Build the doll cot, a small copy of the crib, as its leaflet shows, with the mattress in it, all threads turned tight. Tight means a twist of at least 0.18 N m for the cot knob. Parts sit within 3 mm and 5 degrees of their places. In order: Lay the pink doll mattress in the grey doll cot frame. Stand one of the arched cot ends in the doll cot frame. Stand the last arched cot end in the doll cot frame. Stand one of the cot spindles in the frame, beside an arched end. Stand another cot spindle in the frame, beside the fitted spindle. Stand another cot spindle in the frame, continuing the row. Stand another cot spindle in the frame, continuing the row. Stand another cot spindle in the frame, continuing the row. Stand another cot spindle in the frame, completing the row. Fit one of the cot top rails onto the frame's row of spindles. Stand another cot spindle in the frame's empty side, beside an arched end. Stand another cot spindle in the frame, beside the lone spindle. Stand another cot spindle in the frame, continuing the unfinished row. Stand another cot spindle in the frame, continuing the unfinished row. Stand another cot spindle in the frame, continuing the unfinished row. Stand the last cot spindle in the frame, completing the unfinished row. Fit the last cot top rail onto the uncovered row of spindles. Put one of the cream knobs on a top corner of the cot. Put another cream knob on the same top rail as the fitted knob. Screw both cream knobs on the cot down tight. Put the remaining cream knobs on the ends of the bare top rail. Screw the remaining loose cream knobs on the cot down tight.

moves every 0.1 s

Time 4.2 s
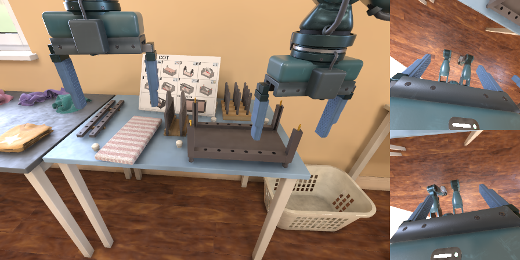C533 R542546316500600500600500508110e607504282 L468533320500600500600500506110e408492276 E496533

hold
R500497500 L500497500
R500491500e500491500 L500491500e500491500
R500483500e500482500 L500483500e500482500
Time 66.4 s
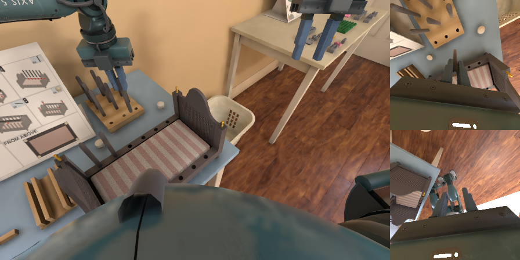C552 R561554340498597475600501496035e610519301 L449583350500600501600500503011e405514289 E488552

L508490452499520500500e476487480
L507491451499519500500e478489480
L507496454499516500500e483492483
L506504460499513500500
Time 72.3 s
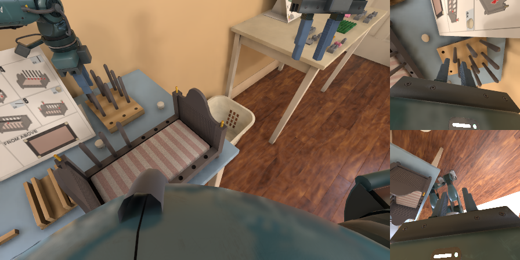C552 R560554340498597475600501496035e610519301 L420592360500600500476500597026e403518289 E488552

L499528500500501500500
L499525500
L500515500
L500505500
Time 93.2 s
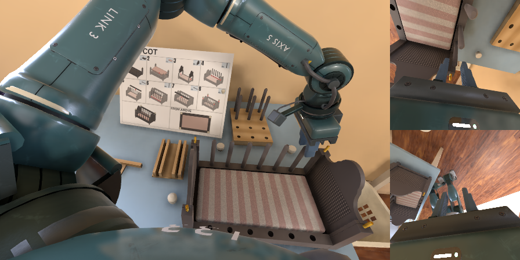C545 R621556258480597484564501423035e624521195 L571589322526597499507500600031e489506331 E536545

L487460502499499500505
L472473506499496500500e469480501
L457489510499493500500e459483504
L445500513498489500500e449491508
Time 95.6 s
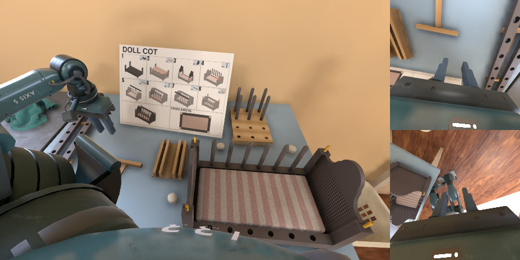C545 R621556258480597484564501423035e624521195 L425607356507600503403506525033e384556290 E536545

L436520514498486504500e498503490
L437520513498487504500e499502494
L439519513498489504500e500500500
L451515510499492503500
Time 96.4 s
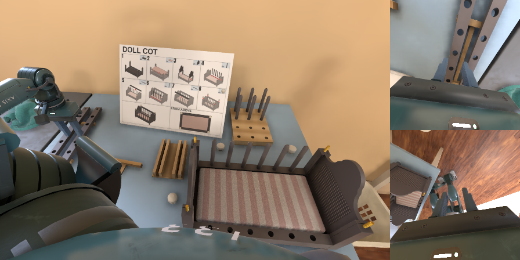C545 R621556258480597484564501423035e624521195 L393618363500600500400500503033e384557288 E536545

hold
hold
L501507502
L502514504500501501500
L502517503
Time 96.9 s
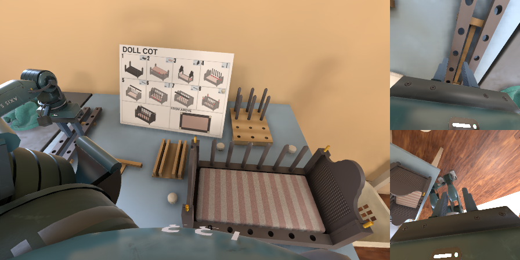C545 R621556258480597484564501423035e624521195 L393620364500600500400500504033e384556289 E536545

L501517501e502504503
L500511500
hold
hold
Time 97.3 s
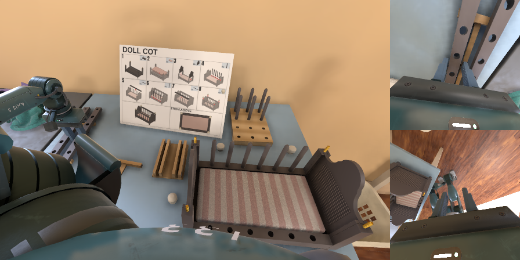C545 R621556258480597484564501423035e625521195 L394625364500600500400500504033e384557290 E536545

L500499500500500500467
hold
hold
hold
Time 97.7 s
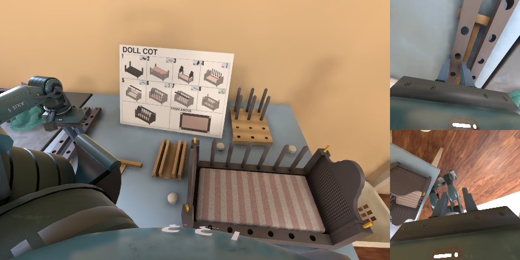C545 R621556258480597484564501423035e625521195 L394625364500600500400500504024e384557290 E536545

hold
hold
L501486498
L504472495500501500500
L516464486500504500500e496500486
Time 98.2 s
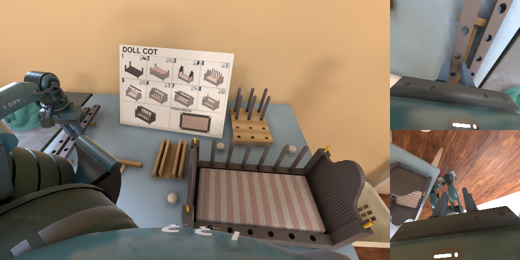C545 R621556258480597484564501423035e625521195 L394619363500600500400500505023e384556289 E536545

L529463478499507500500e496502483
L539462476500510500500e498503488
L546464478499512500500e499499496
L553472480499514500500e499493504
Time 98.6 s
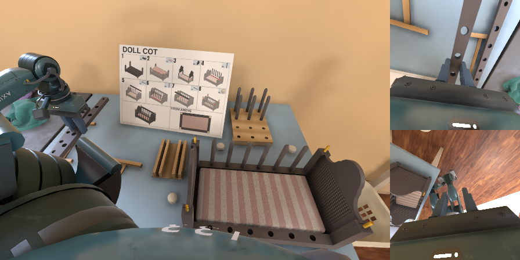C545 R621556258480597484564501423035e624521195 L409604354499600501402499518023e383557283 E536545

L558481481499517500500e499485512
L559486482499519499500e501485518
L559487484499520499500e505487526
L558487485500520499500e508489530
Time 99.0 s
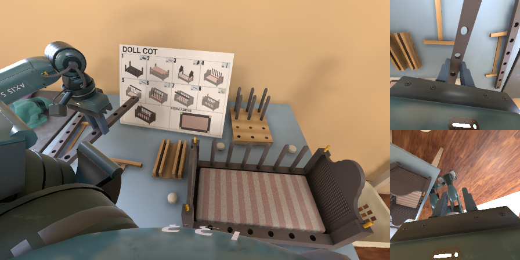C545 R621556258480597484564501423035e625521195 L433596346499600500410499543023e383551291 E536545

L556488487500520499500e512488535
L554488488499520499500e516484540
L552488489499519500500
L553488489500520500500
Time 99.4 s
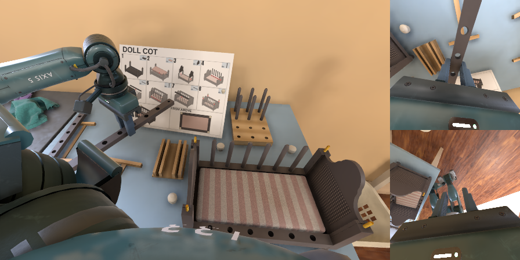C545 R621556258480597484564500423035e625521195 L456591340499600500426499567023e389545307 E536545

L552488490500520499500
L551488490499520499500
L552488490499520499500
L554488491500520499500e546471538
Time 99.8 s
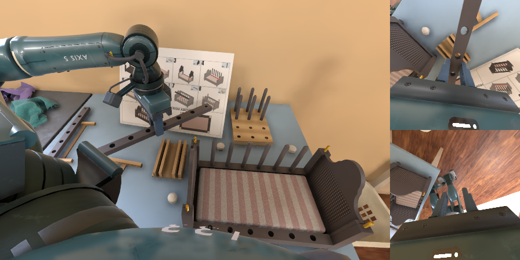C545 R621556258480597484564500423035e625521195 L478586336499600500449500586023e404534325 E536545

L554488491500519499500
L555488491500519500500
L557489491500519500500
L560489491500519499500
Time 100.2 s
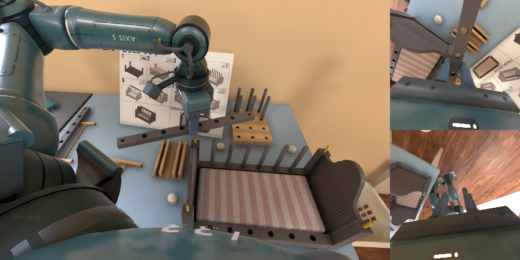C545 R621556258480597484564500423035e624521195 L501582332498600500475499597023e427523338 E536545

L561490490500519499500e561483515
L563490490500518499500e565483509
L562490491500516499500
L555496492499512499500
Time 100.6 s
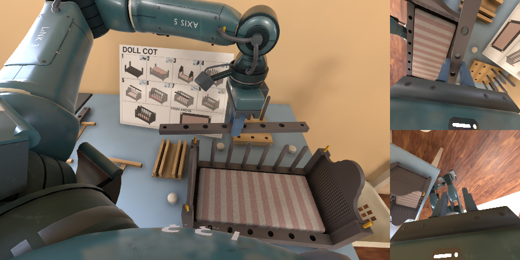C545 R621556258480597484564500423035e624521195 L527578327499600500501500600023e454517343 E536545

L546503494500509499500
L530514497500505500500
L515521499500503500500
L505516501
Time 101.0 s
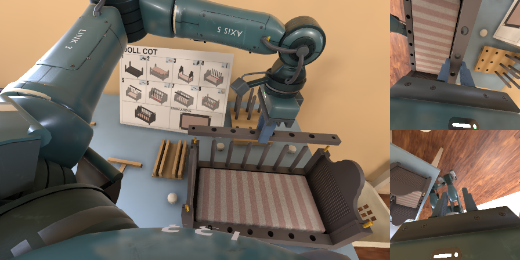C545 R621556258480597484564501423035e624521195 L541583325498600499510501599023e468519342 E536545

hold
hold
L499500500
hold
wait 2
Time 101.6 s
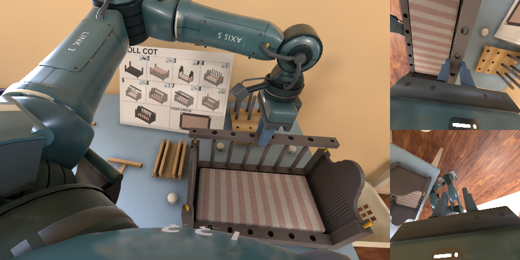C545 R621556258480597484564501423035e624521195 L541584325499600499510501599023e469520342 E536545

L501505500501499499500
L502510500
L501512500
L501511500
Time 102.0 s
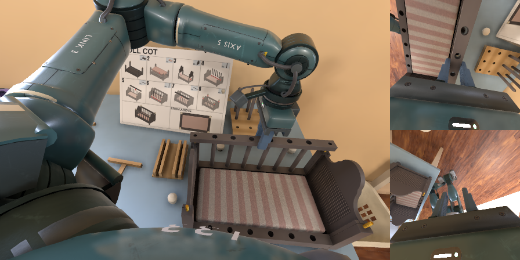C545 R621556258480597484564501423035e624521195 L542588325500600500510500600023e469522343 E536545

L500511500
L500510500
L500506500
hold
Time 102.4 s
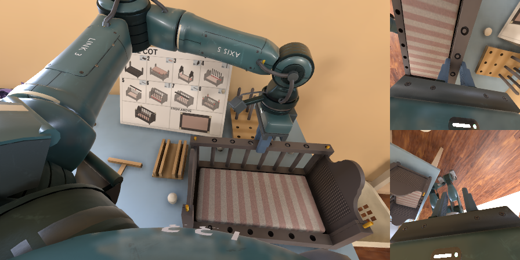C545 R621556258480597485564501423035e625521195 L542591325500600500510500600023e470523343 E536545

hold
L500502500500500500519
hold
hold
hold
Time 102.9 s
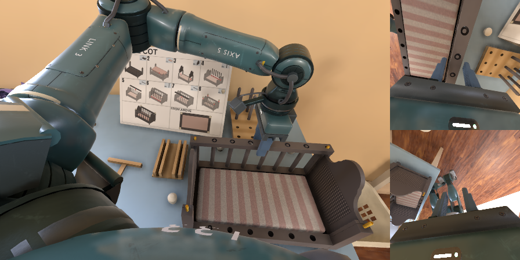C545 R621556258480597484564501423035e624521195 L542592325500600500510500600040e470524343 E536545

hold
hold
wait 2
L500485500
L500472502500500500493e497485497
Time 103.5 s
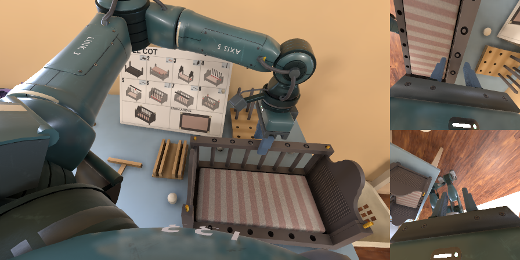C545 R621556258480597484564501423035e624521195 L542587325500600500510500600042e469523343 E536545

L500468512501502501500e497483496
L500476524501504502487
L500490540502507503500
L500504551502511505500
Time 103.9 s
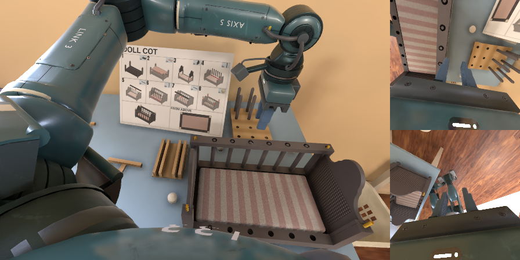C545 R621556258480597484564501423035e625521195 L542580338497600503518498598029e468518342 E536545

L500512558503514507500
L500513561504516508500
L499513562504517509500
L499513562503517509497
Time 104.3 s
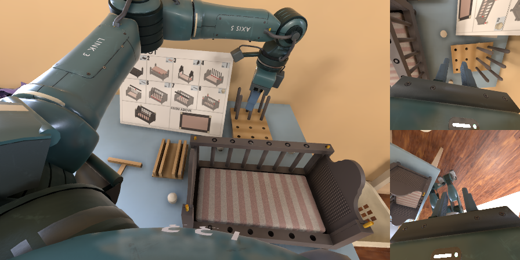C545 R621556258480597484564501423035e625521195 L542585363486599509540498592028e475523342 E536545

L500513561502515508500
L500513557502513507500
L500510548502510505500
L501508537502507504500
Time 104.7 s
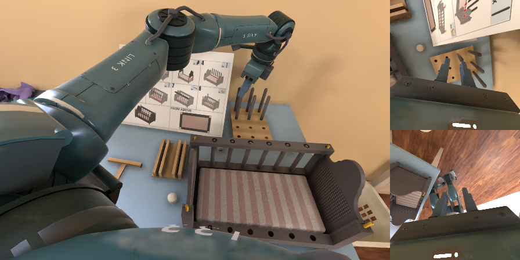C545 R621556258480597484564500423035e624521195 L542589383480597512554501584026e488530338 E536545

L501504521
L501502508
hold
hold
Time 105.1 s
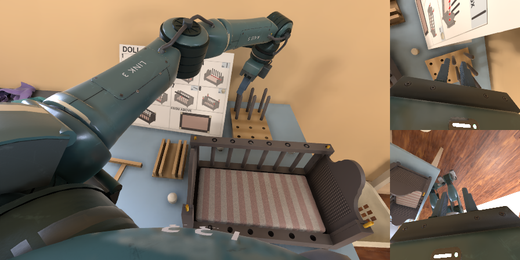C545 R621556258480597484564501423035e625521195 L542590389478597514557500583026e494533336 E536545

hold
L500500500
hold
hold
L500513500500501500500
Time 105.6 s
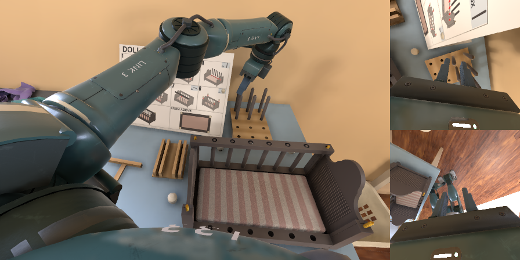C545 R621556258480597484564501423035e624521195 L542590389478597515556500583026e494533336 E536545

L499525500
L499531500
L500526500
L501516500
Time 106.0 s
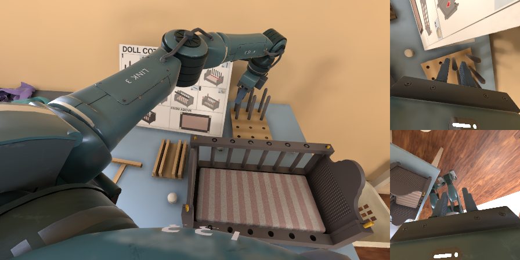C545 R621556258480597484564501423035e624521195 L542601389479597514557500582026e494538336 E536545

hold
hold
L500500500500500500475
hold
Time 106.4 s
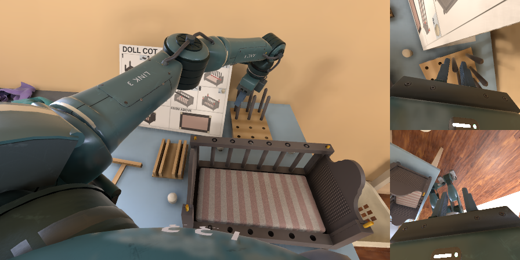C545 R621556258480597484564501423035e624521195 L542603389479597515557500582026e494539336 E536545

L500500500
hold
hold
hold
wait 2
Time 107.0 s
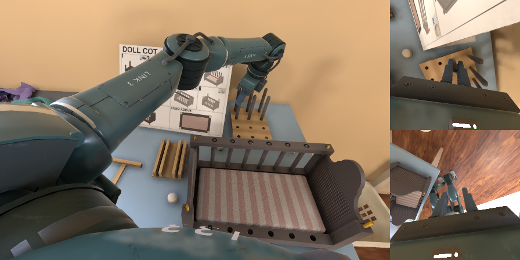C545 R621556258480597484564501423035e624521195 L542603389479597515557500582011e494539336 E536545

L500486500
L500472499
L497464491500499500500
L494465481500498500500
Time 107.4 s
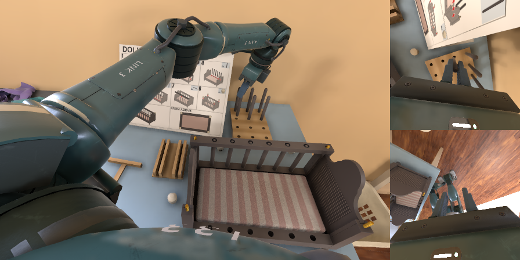C545 R621556258480597484564501423035e624521195 L541591386478597515557500582011e491533337 E536545

L489468469500497500500
L486472458500496500500e463470509
L484474452499494500500
L483473449499493500500
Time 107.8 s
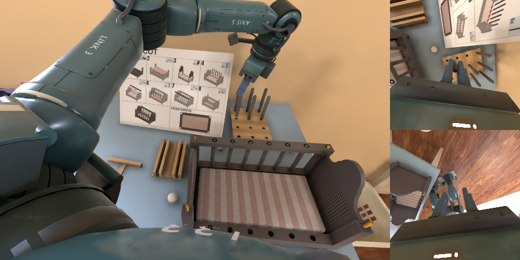C545 R621556258480597484564501423035e625521195 L536581372478597514552499585011e477521341 E536545

L483471447499492500500
L483471446499492501500
L483471446499491501500
L482471446499491501500
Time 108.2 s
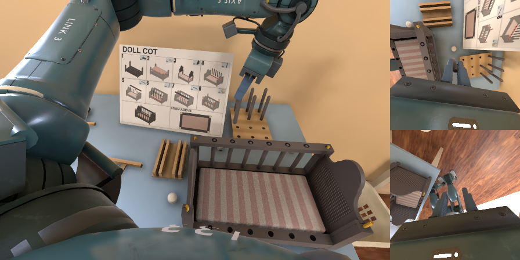C545 R621556258480597484564501423035e624521195 L528567347476597511541499591011e466513341 E536545

L482474446499491500500e486480494
L482479445499490500500e489481493
L482491444499490501500e492487495
L482505444499490501500e496493497
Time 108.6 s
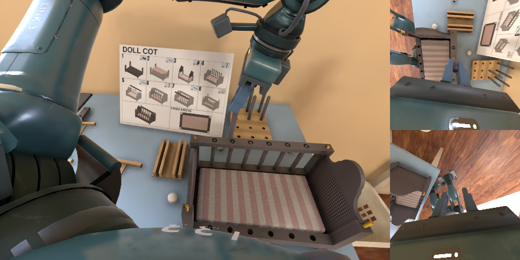C545 R621556258480597484564501423035e625521195 L520561324475596508528499596011e461506338 E536545

L483518446499491501500e501497499
L484527447499492500500e505500500
L485532448499493500500e511502500
L485533448499493500500e517503499
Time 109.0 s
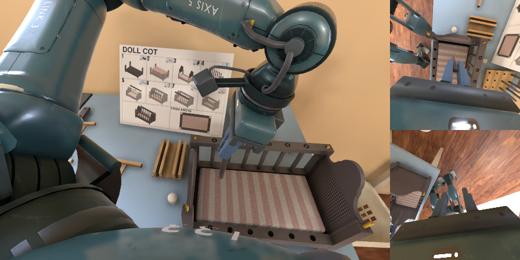C545 R621556258480597484564501423035e625521195 L513572302474596505517499599011e463505338 E536545

L485532450499494500500e522503498
L485531453499495500500e527503497
L489530465499496500500
L494528480
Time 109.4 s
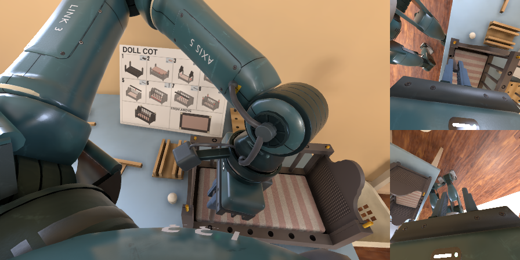C545 R621556258480597485564501423035e624521195 L507585285473596504510499599011e473507337 E536545

L498518492
L500507497
hold
hold
L500500500
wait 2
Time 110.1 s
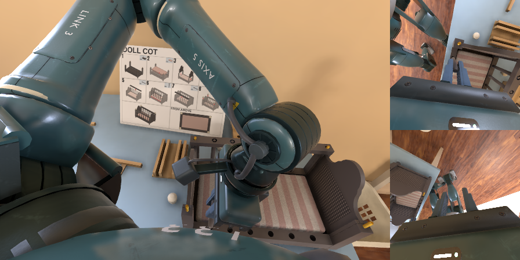C545 R621556258480597484564501423035e624521195 L507588284474596503510500599011e476509337 E536545

L499505500499500500500
L499510500499500499500
L499513500
L500514500
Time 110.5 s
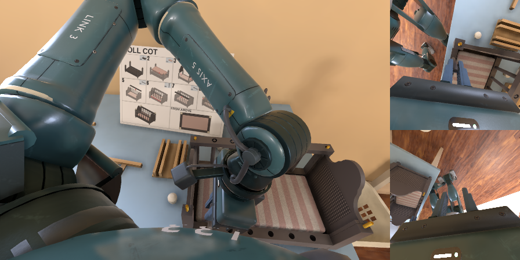C545 R621556258480597484564501423035e624521195 L507592284474597502510501599011e476511338 E536545

L500516500
L501515500
L500509500
hold
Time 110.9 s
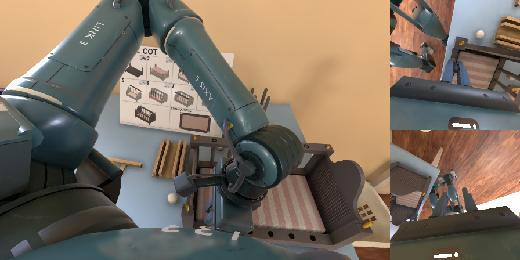C545 R621556258480597485564501423035e624521195 L507597284474597502510501599011e479514338 E536545

hold
L500501501500500500515
hold
hold
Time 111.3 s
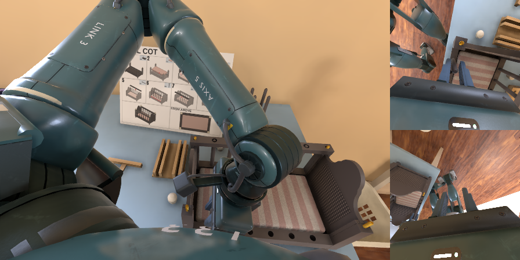C545 R621556258480597484564501423035e624521195 L507597284474597502510501599024e479514338 E536545

hold
hold
hold
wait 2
L500485500
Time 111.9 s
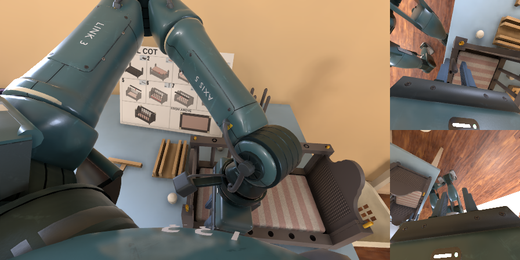C545 R621556258480597484564501423035e624521195 L507597284474597502510501599026e479514338 E536545

L500469500
L502460503500501500500
L504460509500502500500e480480496
L510471523500506500500e481489499
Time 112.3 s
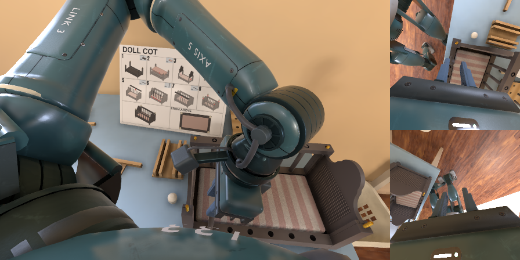C545 R621556258480597484564501423035e624521195 L507584285475597502511501599026e472507337 E536545

L516487536500510501500e486502504
L521499549500516501500e490512507
L524505557500521501500e493515508
L525508560500525500500e495515507
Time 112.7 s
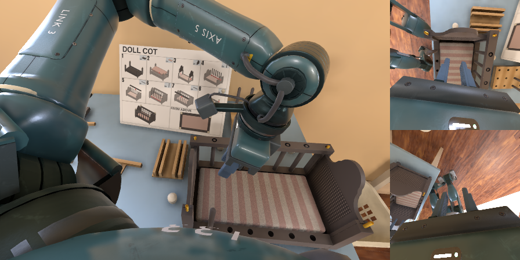C545 R621556258480597484564501423035e624521195 L516579304475597507533501594026e467510339 E536545

L527508561501527500500e499513505
L527508560501529500500e501512504
L528508561501531500500e503512504
L528508560501532499500e504511503
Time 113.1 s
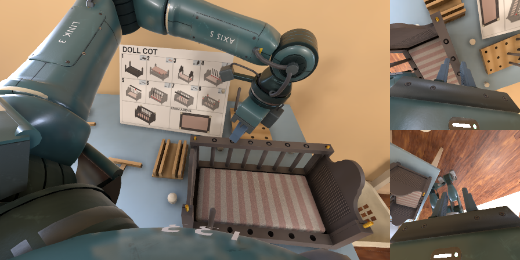C545 R621556258480597485564501423035e624521195 L528583330480597516568502573026e467515341 E536545

L528508561501532499500
L528508561501531500500
L528508560501531500500
L529508559501530499500
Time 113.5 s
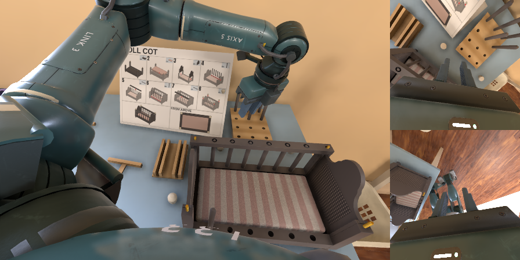C545 R621556258480597484564501423035e624521195 L538586352488597522591501541026e470521342 E536545

L529508559501528499500
L528508558501524499500
L527507555501520499500
L522506545501515500500
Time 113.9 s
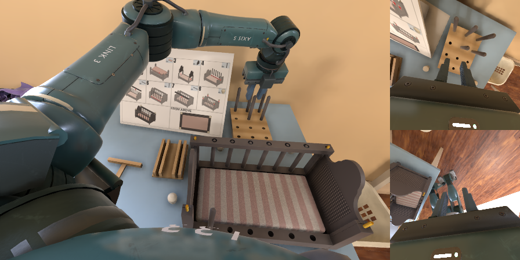C545 R621556258480597484564500423035e624521195 L551589379499597525600500502026e480528341 E536545

L517505533501511500500
L510503517
hold
hold
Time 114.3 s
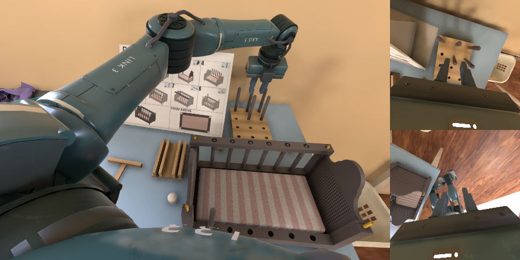C545 R621556258480597484564501423035e624521195 L555590388501597525600501492026e488532339 E536545

hold
hold
L502512501
L503524502500500499500
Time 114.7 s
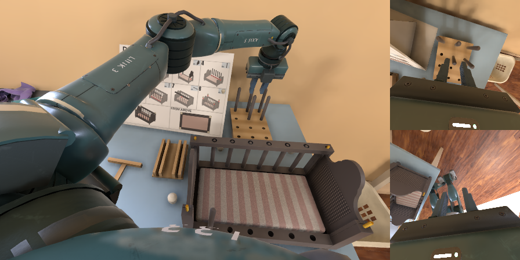C545 R621556258480597484564501423035e624521195 L555591388502597526600500492026e489532339 E536545

L502531501
L501527501
L500516500
L500506500
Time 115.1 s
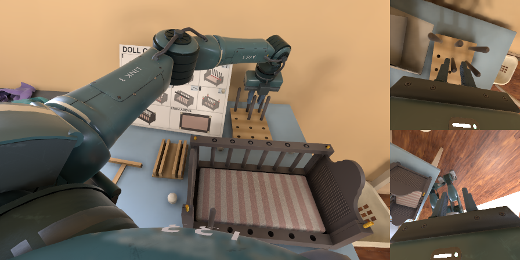C545 R621556258480597484564501423035e624521195 L556603389502597526600500492026e490538338 E536545

hold
L500500500500501500474
hold
hold
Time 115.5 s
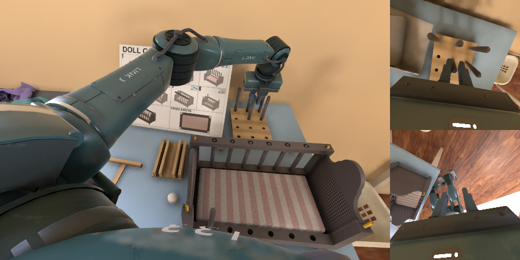C545 R621556258480597484564501423035e624521195 L556603389503597526600500491013e490538338 E536545

hold
hold
hold
hold
